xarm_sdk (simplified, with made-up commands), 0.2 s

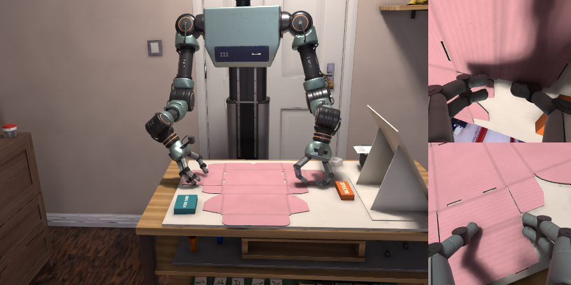R 549 -98 31, 12 66 -75, 98 -21 -3, 66, tips 0 -42 142, 12 41 142, -12 42 143. L 551 284 18, 33 -21 -92, -9 96 -26, 30, tips 0 24 129, 12 -23 131, -12 -23 131. Base. Camera 1827 218 592, -93 -19 -32, -19 98 -3
right.set_servo_cartesian([548.7, -98.3, 31.3, -177.7, -41.7, 76.6])
right.set_gripper_position(448)
right.move_thumb(0.0, -41.9, 141.8)
right.move_index(11.5, 40.9, 142.3)
right.move_middle(-11.5, 42.4, 142.8)
left.set_servo_cartesian([551.3, 284.4, 17.7, -164.5, 17.5, -169.9])
left.set_gripper_position(201)
left.move_thumb(0.0, 23.7, 129.1)
left.move_index(11.5, -23.1, 130.7)
left.move_middle(-11.5, -23.3, 130.7)
base.move(0.0, 0.0, 0.0)

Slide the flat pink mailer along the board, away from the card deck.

right.set_servo_cartesian([528.4, -99.8, 30.4, -177.4, -41.8, 76.4])
right.set_gripper_position(440)
right.move_thumb(0.0, -41.3, 141.2)
right.move_index(11.5, 40.8, 142.4)
right.move_middle(-11.5, 39.1, 143.3)
left.set_servo_cartesian([530.7, 282.3, 17.0, -164.3, 17.4, -169.8])
left.set_gripper_position(205)
left.move_thumb(0.0, 24.7, 129.6)
left.move_index(11.5, -23.2, 130.6)
left.move_middle(-11.5, -23.4, 130.8)
base.move(-0.1, 0.0, 0.0)
